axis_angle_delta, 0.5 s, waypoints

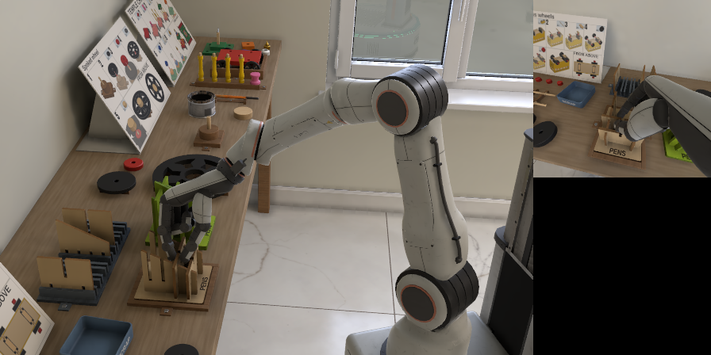R 481 -332 96, 26 43 -87, 89 -46 4, 0, tips 21 54 176, 23 80 177, 9 65 89, -15 61 80, -31 59 72. Base. Camera 635 891 1023, -23 -82 -52, -96 26 1

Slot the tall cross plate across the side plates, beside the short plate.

position: 0.1 0.0 2.1; rotation: -0.33 0.04 -0.94 2.4; thumb: 0.0 -0.3 0.0; index: -0.1 0.3 0.1; middle: 0.0 -0.3 1.6; ring: 0.1 -0.4 1.4; little: 0.1 -0.4 1.2
base: 0.0 0.0 0.0
